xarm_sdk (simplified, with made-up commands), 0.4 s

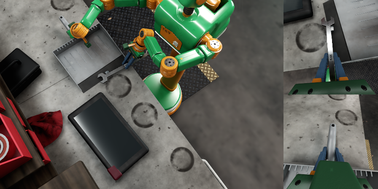R 414 -432 1061, -7 -62 -78, -100 10 1, 26. L 330 -104 1031, 48 -10 -87, -22 -98 -1, 18. Camera 722 304 2207, -27 -19 -94, -71 70 6
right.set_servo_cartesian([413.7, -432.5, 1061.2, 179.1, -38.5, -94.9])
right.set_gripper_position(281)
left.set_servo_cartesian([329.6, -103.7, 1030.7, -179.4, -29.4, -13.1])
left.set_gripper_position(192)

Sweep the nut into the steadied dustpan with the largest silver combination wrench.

right.set_servo_cartesian([413.2, -432.7, 1060.6, 178.3, -38.5, -94.5])
right.set_gripper_position(218)
left.set_servo_cartesian([331.2, -109.7, 1033.0, -178.7, -30.4, -28.0])
left.set_gripper_position(0)
